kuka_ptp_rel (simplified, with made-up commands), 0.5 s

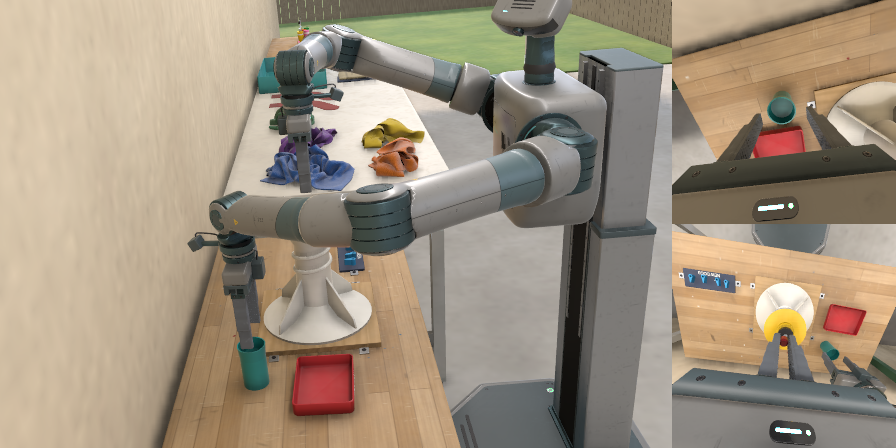R joints 111 11 -92 90 -70 92 -102, 572 32 345, 0 0 -100, 0 100 0, 15. L joints 93 36 -102 81 94 -80 40, 701 261 129, 0 0 -100, -7 -100 0, 82. Torso joints 635. Base. Camera 495 1434 869, 1 -91 -41, -100 2 -8

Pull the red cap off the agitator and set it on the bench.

R: PTP_REL {A1 -1.69, A2 6.17, A3 -1.64, A4 -1.85, A5 -2.26, A6 0.70, A7 -8.18}
R: GRIP(0.0)
L: PTP_REL {A1 4.62, A2 -1.20, A3 4.55, A4 5.99, A5 2.30, A6 -6.56, A7 -39.15}
SET_torso({t1 1.5})
